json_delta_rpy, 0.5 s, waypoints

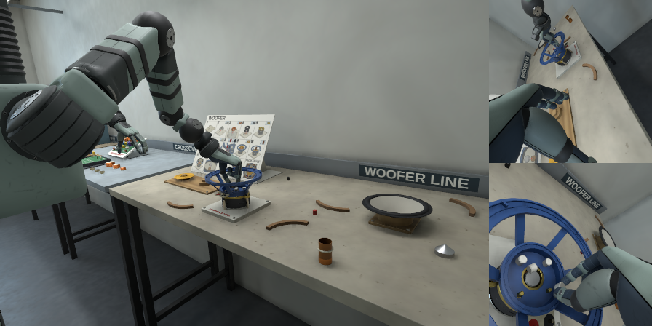R 512 -125 94, 4 -4 -100, 69 -72 5, 1, tips 13 30 104, 13 49 106, 6 38 53, -9 36 47. L 411 320 173, 1 0 -100, -34 94 -1, 81, tips 13 18 100, 17 -93 103, 3 -97 101, -11 -97 98. Base. Camera -45 -718 351, 70 68 -23, 68 -73 -7

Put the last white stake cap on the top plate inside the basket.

{"right": {"position": {"x": 1.4, "y": -1.5, "z": -10.0}, "rotation": {"roll": -0.1, "pitch": 0.0, "yaw": 1.2}, "thumb": {"thumb_x": 2.0, "thumb_y": 14.1, "thumb_z": -5.1}, "index": {"index_x": 2.3, "index_y": -14.3, "index_z": -5.2}, "middle": {"middle_x": 0.0, "middle_y": 0.0, "middle_z": -0.1}, "ring": {"ring_x": 0.0, "ring_y": 0.0, "ring_z": -0.1}}, "left": {"position": {"x": -0.1, "y": 0.6, "z": -0.1}, "thumb": {"thumb_x": -0.5, "thumb_y": -0.4, "thumb_z": 0.3}, "index": {"index_x": 0.0, "index_y": -3.1, "index_z": -1.7}, "middle": {"middle_x": 0.1, "middle_y": 0.6, "middle_z": -0.4}, "ring": {"ring_x": 0.1, "ring_y": -0.5, "ring_z": -0.3}}, "base": {"forward": 0.0, "left": -0.2, "turn_left": 0.0}}
